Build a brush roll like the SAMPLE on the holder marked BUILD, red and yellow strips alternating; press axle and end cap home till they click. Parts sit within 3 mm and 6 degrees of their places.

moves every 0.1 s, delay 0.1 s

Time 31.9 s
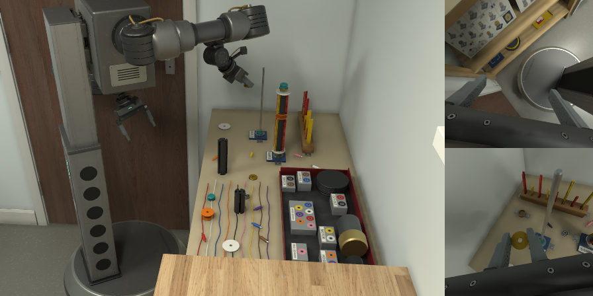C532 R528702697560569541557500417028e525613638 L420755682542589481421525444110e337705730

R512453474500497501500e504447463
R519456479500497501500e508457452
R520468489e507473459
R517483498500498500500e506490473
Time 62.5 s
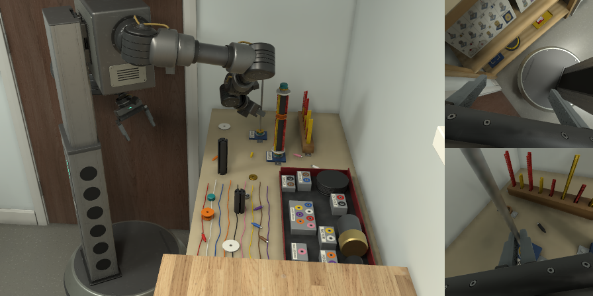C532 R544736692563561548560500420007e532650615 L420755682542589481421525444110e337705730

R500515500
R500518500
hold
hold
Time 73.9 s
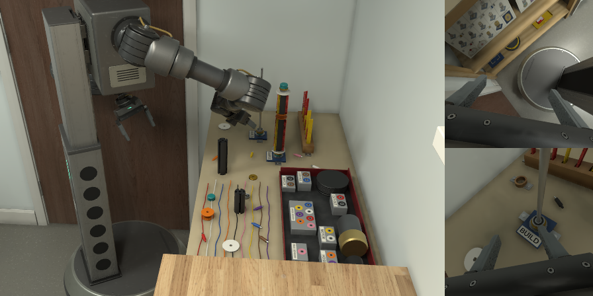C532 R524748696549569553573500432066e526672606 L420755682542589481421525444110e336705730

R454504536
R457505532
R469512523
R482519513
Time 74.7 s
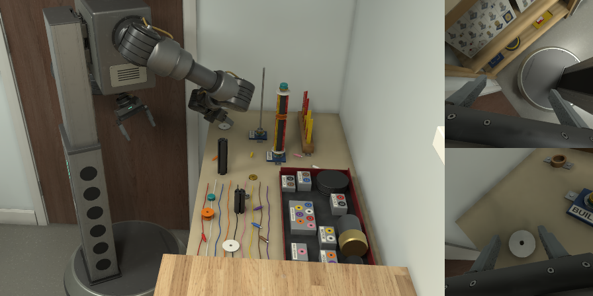C532 R506755710549569553573500432066e515681622 L420755682542589481421525444110e337705730

hold
hold
hold
R501509500
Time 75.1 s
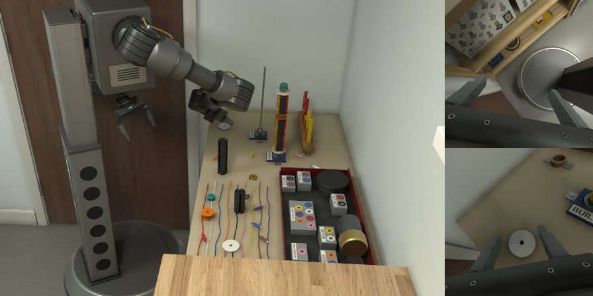C532 R506755710549569553573500432066e515681622 L420755682542589481421525444110e337705730

R500516500
R500515500
R500509501
R500504500
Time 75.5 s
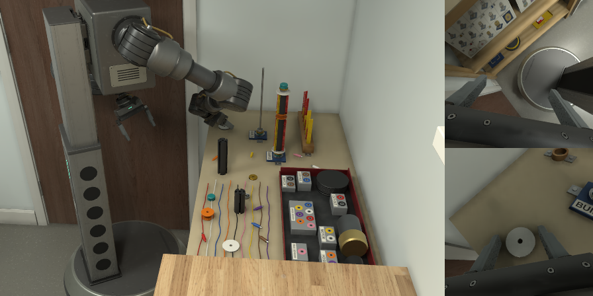C532 R507760710549569553573500432066e514682624 L420755682542589481421525444110e337705730

hold
hold
R500501500499500501476
hold
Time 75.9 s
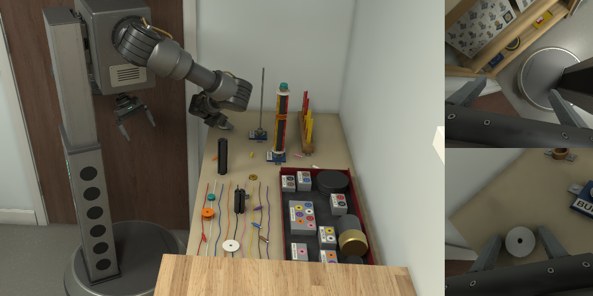C532 R507760710549569553573500432066e514682624 L420755682542589481421525444110e337705730

R500501500500500500500
hold
hold
hold
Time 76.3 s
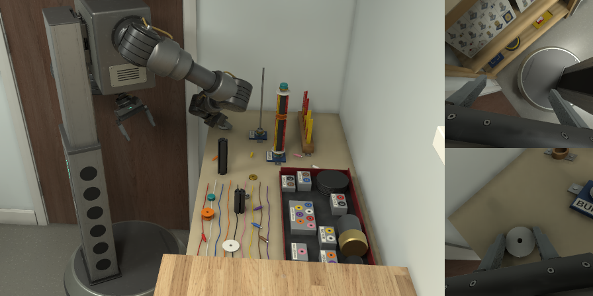C532 R507760710549569553573500432049e514682624 L420755682542589481421525444110e337705730

R500498500
R500485500500500500504
R500472500
R500476500
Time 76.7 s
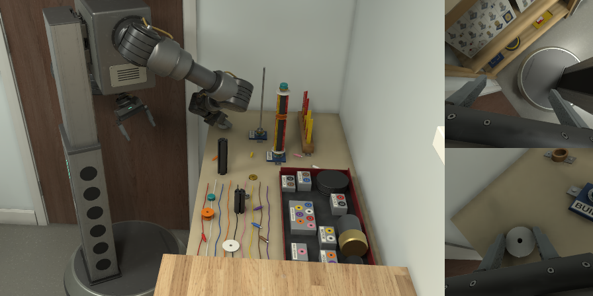C532 R506755710549569553573500432049e516681622 L420755682542589481421525444110e337705730

R500490500
hold
hold
hold
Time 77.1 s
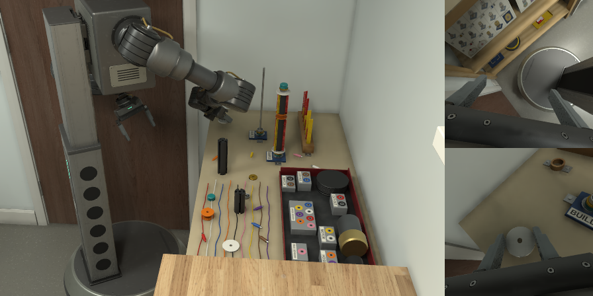C532 R507752710549569553573500432049e516681621 L420755682542589481421525444110e337705730

hold
hold
Re502494506
Re505485514
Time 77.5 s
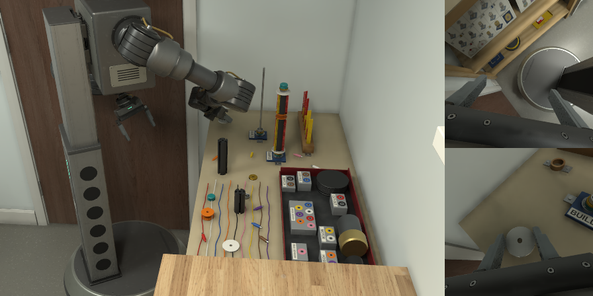C532 R506752710549569553573500432049e516681621 L420755682542589481421525444110e337705730

Re506478520
Re504476523
Re502475525
Re500475527
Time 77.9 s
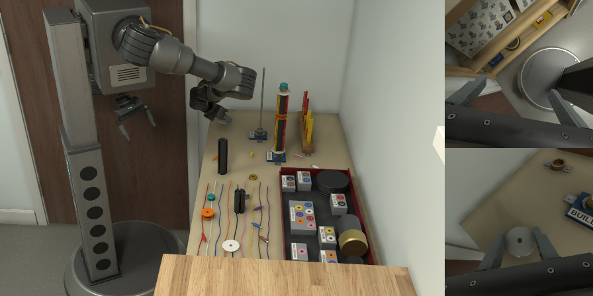C532 R506752710549569553573500432049e518671631 L420755682542589481421525444110e337705730

R502493496499501500500e503477519
R506476487499502501500e511483495
R510459479499503501500
R514452475500504500500
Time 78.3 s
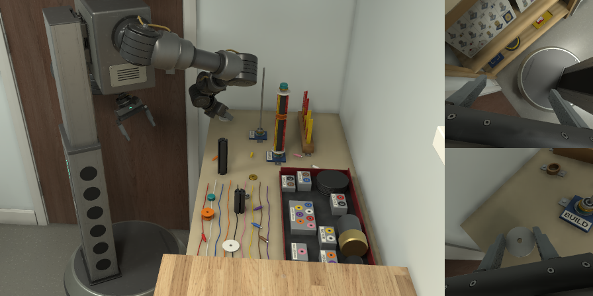C532 R508746707549570552572500431049e520664634 L420755682542589481421525444110e337705730

R514451475500504500500e509509470
R514451476500504500500e507498489
R513451479500503499500e509464515
R515453480500504499500e511428531
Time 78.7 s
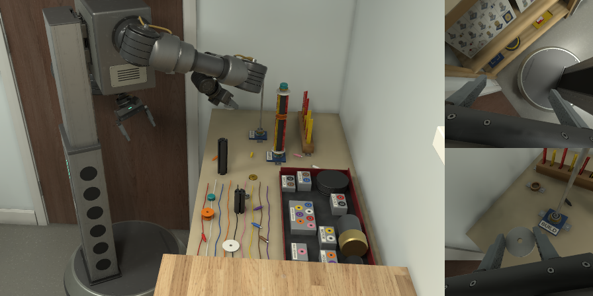C532 R513724696551570550569501428049e526660625 L420755682542589481421525444110e337705730

R517455481499504499500e509412530
R519454481499505499500e504412520
R520452482499504500500e501413507 Le499499500
R523450485499504500500e499416494
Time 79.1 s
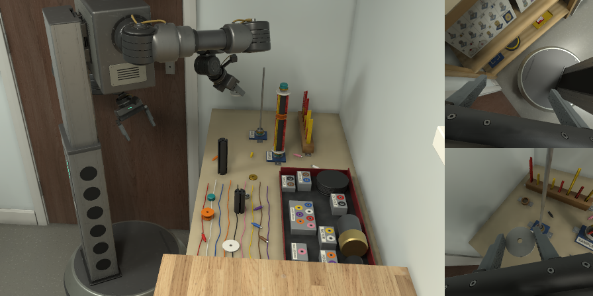C532 R521705689555569547565500424049e529625633 L420755682542589481421525444110e337704732

R523451488499504501500e499432481
R525448491500504500500e503446468
R525453493500503500500e504462464
R522467497500502500500e503477472
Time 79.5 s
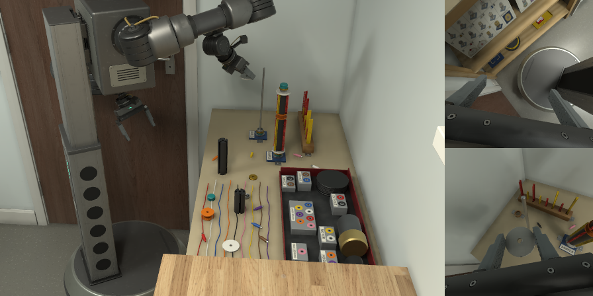C532 R530686685557569544561500421049e529603622 L420755682542589481421525444110e336705730

R517484502
R512495504
R508497504
R505498502
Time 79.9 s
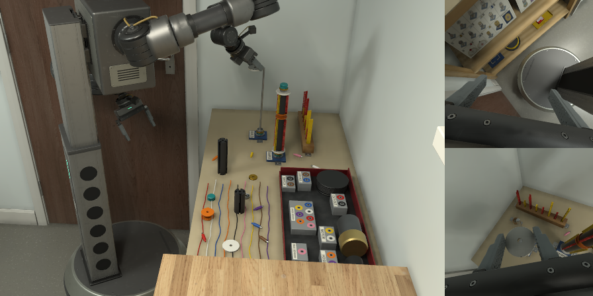C532 R535682686557570543561500420049e530601617 L420755682542589481421525444110e336705730

R503499501500501500500
hold
hold
hold
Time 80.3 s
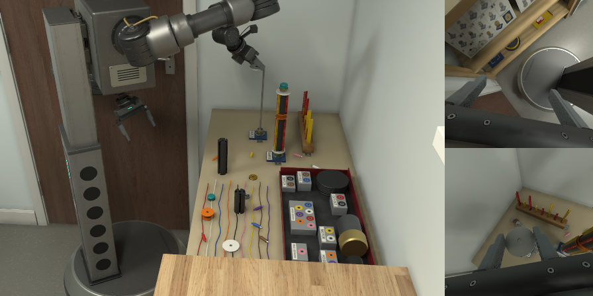C532 R536681687557570543560500420049e530601617 L420755682542589481421525444110e336705730

R514501510
R526501518
R524502516
R513502509
